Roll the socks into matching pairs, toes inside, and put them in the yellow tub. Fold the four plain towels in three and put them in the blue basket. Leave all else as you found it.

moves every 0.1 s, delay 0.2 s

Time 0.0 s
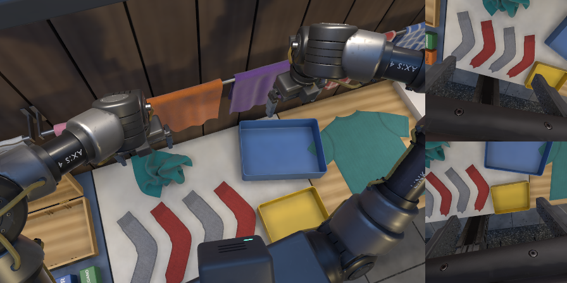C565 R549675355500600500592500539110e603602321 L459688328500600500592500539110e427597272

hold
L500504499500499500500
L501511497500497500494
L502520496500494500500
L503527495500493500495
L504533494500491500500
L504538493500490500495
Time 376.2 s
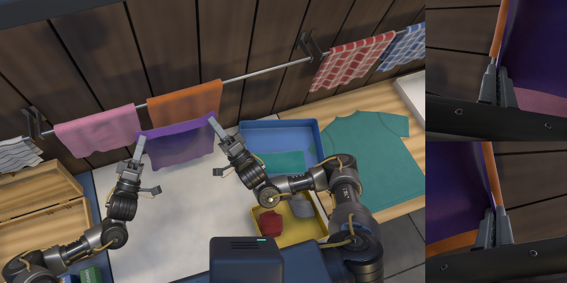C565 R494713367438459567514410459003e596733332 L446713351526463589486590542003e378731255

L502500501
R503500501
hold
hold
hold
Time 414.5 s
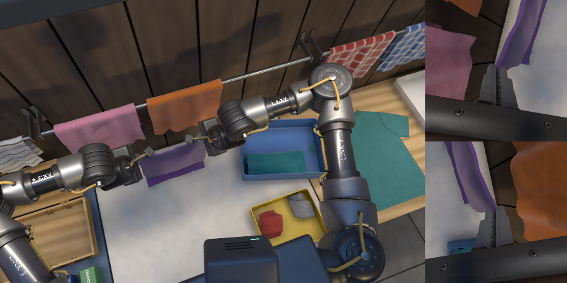C565 R490741363462585537470451582003e571664360 L441741345506585553530549418003e381665291

R511529472495500498500e496518501 L511528472495500498500
R511530471494500498500e497520500 L511529471495500498500
R511530471495500498500e495520500 L511530470495500498500
R511530470495500498500 L512531469494500498500
R512530469495500498500 L512530470495500498500
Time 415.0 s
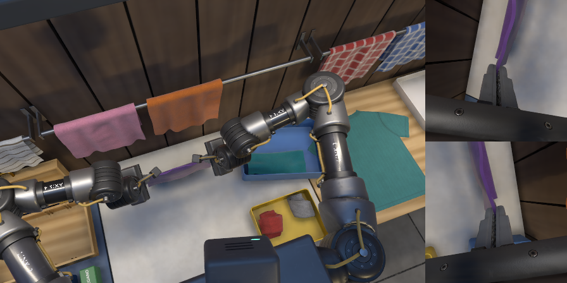C565 R496757348464589528469460586003e570675361 L446757330510589545531540414003e382676292

R511529469495500498500 L512529470495500498500
R511528470495500498500 L511528471495500498500
R511528471495500498500 L511528471495500499500
R510528472495500499500 L510528472496500499500
R510528472496500499500 L510529472496500499500
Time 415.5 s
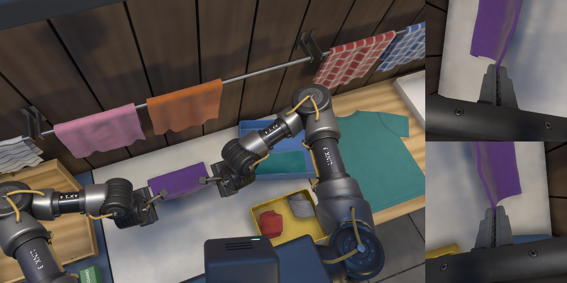C565 R501770334467592522468467589003e567685360 L452770317512592538532533411003e384686293

R511528472496500499500 L510528472496500498500
R511528472496500498500e499527493 L510528472495500498500
R510527474496500498500e500525493 L509527473496500498500
R508524476496500499500 L509524475496500499500
R508521479497500499500 L508521478497500499500
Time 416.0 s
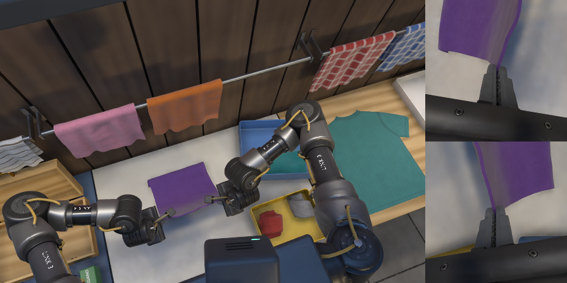C565 R506785320469594515467474591003e567700356 L457785303514594531533525409003e386700290

R507517483497500499500 L507517483498500499500
R505513487 L505514486498500499500
R503507492
L501502497
hold
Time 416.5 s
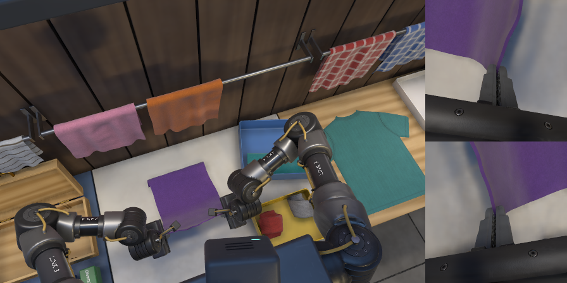C565 R510794311471595511467479592003e568711352 L460794293516595527533521408003e388712286

hold
L500500500
hold
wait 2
R501500497499500500500 L501500497499500500500
R503500493498500499500 L503500493498500499500e503498504
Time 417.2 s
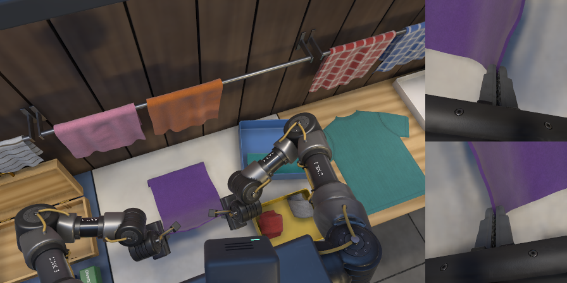C565 R510794311471595511467479592003e568711352 L460794293516595527534521408003e388712286

R504500489497500499500 L504499489497500499500e504498505
R505500486496500499500 L505499487496500499500e504500504
R506499483496500498500 L506499484496500499500e505502504
R507499482495500498500 L507500482495500498500e505502503
R507499482495500498500 L507500481495500498500
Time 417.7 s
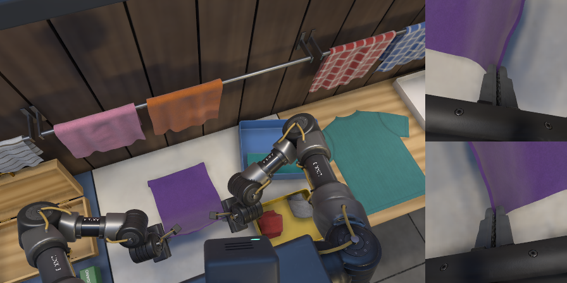C565 R511794308471596508467483593003e567711352 L461794290517596524534517407003e389712287

R507500482495500498500 L507499482495500498500
R506500483495499498500 L507499483495501498500
R506499485496499498500 L506500485496501499500
R505499488497500499500 L504500488497500499500
R503499490497500499500 L503500490497500499500
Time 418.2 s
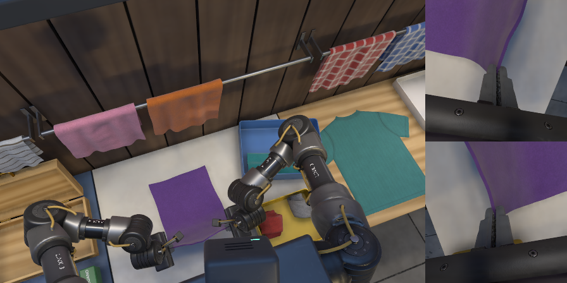C565 R514794299475597500466491594003e564713351 L465794281520597516534509406003e392713288

hold
R500500498 L501500498
hold
hold
hold
R499501504 L499501504
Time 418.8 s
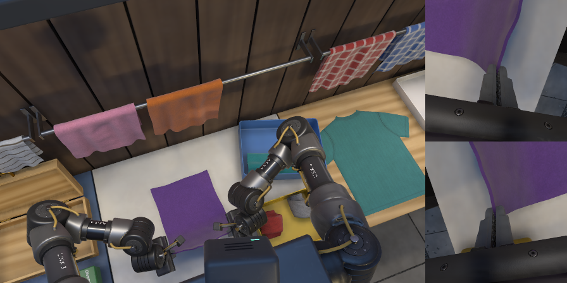C565 R516794295476597496466495594003e563714351 L466794277521597513534505406003e393714289

R497503509501500499500 L497503509500499500500
R495506514 L494506515
R494508517501499498500 L493508518500499501500
R493509520501499498500 L492509521500499501500
R492509523501499498500e502494502 L492510523
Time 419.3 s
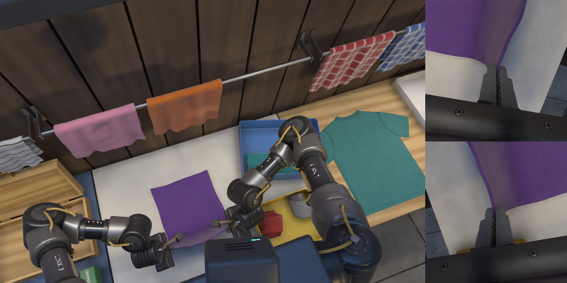C565 R514795299477597497465495594003e565713351 L465795281521597513535505406003e391714287

R492510523500499498500e503494503 L492510523500498500500
R492510522 L492510522
R492511521498499499500 L491511521498499499500
R492511520495500498500 L492511520495499498500e497494500
R492512520492500497500 L493512519492500497500e500493504
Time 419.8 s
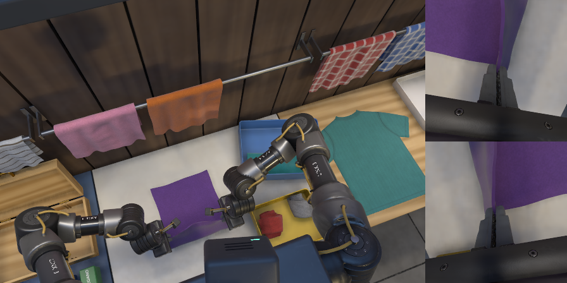C565 R510800310480598497464495593003e567711352 L461801292520597513536505407003e387714284

R492513520490500496500 L493512519490500496500e502495505
R493513518489500495500 L493512518489500496500e503498504
R494513516489500496500 L493512515489500496500
R495513514490500496500 L494513513490500496500
R495515512491500497500 L495515512491500496500
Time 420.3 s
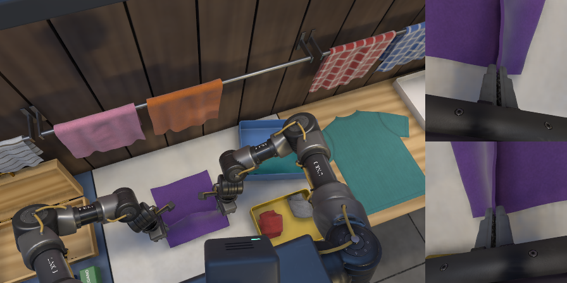C565 R507807319487598482464512592003e567711352 L457807301525597498536489408003e387712285

R495516512492500497500 L496515512492500497500
R496517512493500497500 L496516511492500497500
R496516510493500497500 L496516510493500497500
R497515508494500497500 L496515508494500498500
R497512506495500498500 L497512506495500498500
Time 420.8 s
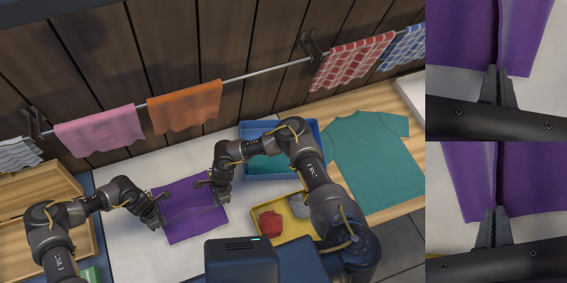C565 R504815326492594467465529589003e559714350 L454815308531593482535471411003e393715289

R498508505496500499500 L498508505496500499500
R499504503 L499504503498500499500
hold
hold
R500500500 L500500500
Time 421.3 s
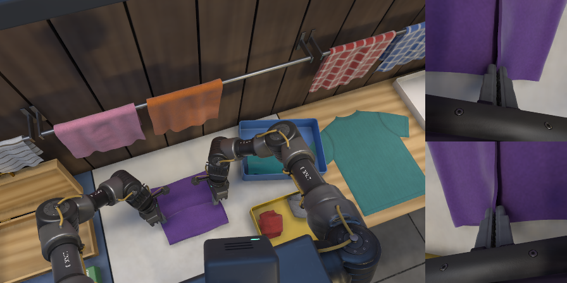C565 R503819328494592461465534587003e555716348 L453819310533592477534466413003e398717291

hold
R500500500501500500514 L500500500500500500514
R500500501501500500507 L500500501501500501507
R499499502502500500511 L500499501502500501509
R499499502503500501500 L499498502503500501500
R499499502503500501512 L499498503503500501511
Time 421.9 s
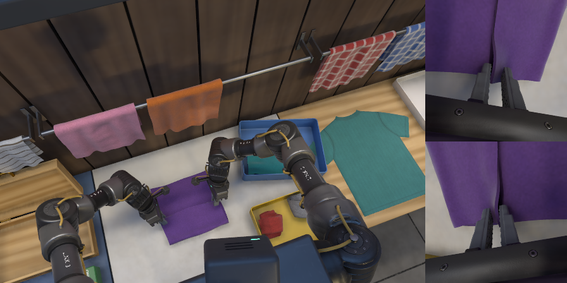C565 R503819329494593463465533588012e555716349 L453819310532592479535467412013e397717291

R499499503504500501500 L498499504504500502500
R498499505504500502504 L499499504504500502504
R498499507505500502500 L497499506504500503500
R497499509505500502503 L497499509505500504503
R495499511506500503500 L496499511506501505500
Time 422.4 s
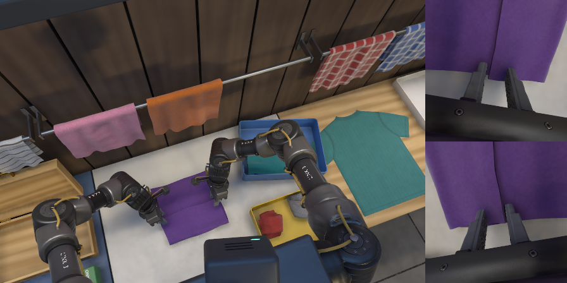C565 R502819330492595469465527590028e556716349 L453818312530594484535473410028e396716290

R495500513507500503500 L495500513506501505500
R495500515507500503500 L494500515505501505500
R493499517506500502500 L493499518505500505500
R491499520506500501500e493494502 L493498520505500504500
R490498523507500501503e490493502 L492498523505500504506e505493508
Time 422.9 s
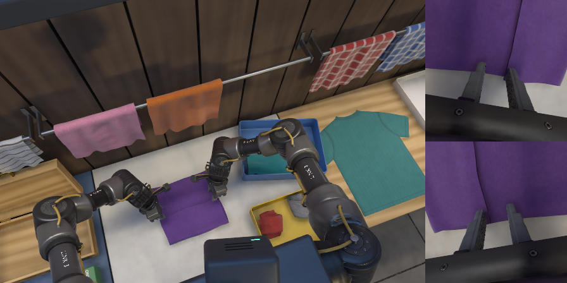C565 R500819338487597480464514592031e558714350 L450818319521597493536486408031e397714292

R489498525507500501500e489493501 L490499526505500504500e507493509
R489497527506500500500 L490499528505500504500e508494508
R489498527506500500500 L490499528505500503500e508495508
R489498524505500500500 L491498525504500503497
R491498520505500500500 L493498520504500502500
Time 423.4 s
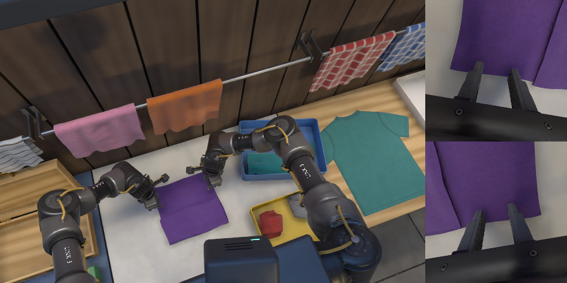C565 R494818350487599490463504593034e552711350 L445818332515599502537496407037e401711296

R494498512 L495499512
R498499506 L498499506501500501500
hold
hold
hold
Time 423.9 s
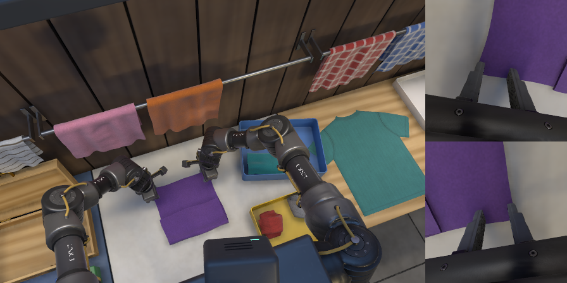C565 R492817356487599495463500593034e549710350 L443817338513599505537500407034e403710298

hold
hold
hold
R501503500501500498500 L500504500500500501500
R501507501501500497500 L500508500499500503500
R501511502502500496500 L501511499498500504500
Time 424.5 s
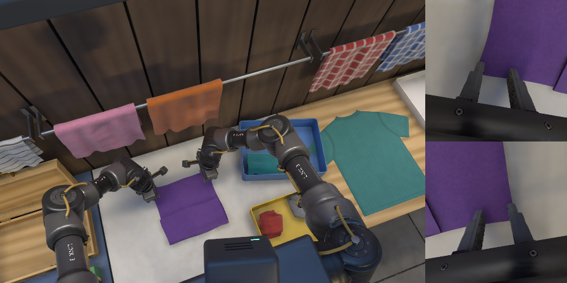C565 R492817356487599495463500593034e548711350 L443817338512599505537500407034e403711298

R502512503502500495500 L500512500498500505500
R502511502502500495500 L501511500499500504500
R501508501 L500508500499500504500
R501504500501500498500 L500504500
hold
